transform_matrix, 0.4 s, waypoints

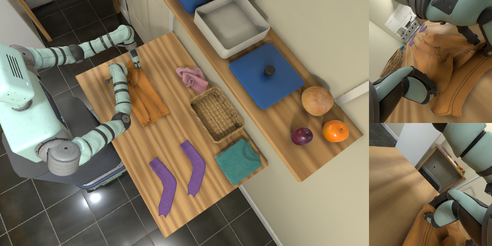R 405 212 13, 0 1 -100, 4 100 1, 0, tips 14 36 101, 18 50 104, 3 49 104. L 541 209 14, 0 0 -100, 0 100 0, 0, tips 14 -38 101, 18 -45 103, 4 -48 102. Base. Camera 310 -544 1221, 23 22 -95, 85 -53 8
right matrix: -0.999 0.040 0.002 0.405 0.040 0.999 0.007 0.212 -0.001 0.007 -1.000 0.013; gripper: 0.000; thumb: 0.014 0.036 0.101; index: 0.018 0.050 0.104; middle: 0.003 0.049 0.104
left matrix: -1.000 0.002 0.004 0.541 0.002 1.000 0.000 0.209 -0.004 0.000 -1.000 0.014; gripper: 0.000; thumb: 0.014 -0.038 0.101; index: 0.018 -0.045 0.103; middle: 0.004 -0.048 0.102
base: 0.000 0.000 0.000

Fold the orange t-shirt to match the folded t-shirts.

right matrix: -0.999 0.048 0.003 0.406 0.048 0.999 0.004 0.209 -0.003 0.004 -1.000 0.011; thumb: 0.017 0.055 0.092; index: 0.017 0.032 0.097; middle: 0.004 0.041 0.101
left matrix: -1.000 -0.009 -0.002 0.541 -0.009 1.000 -0.002 0.205 0.002 -0.002 -1.000 0.012; thumb: 0.014 -0.044 0.098; index: 0.017 -0.042 0.102; middle: 0.004 -0.046 0.104
base: 0.001 0.000 0.000
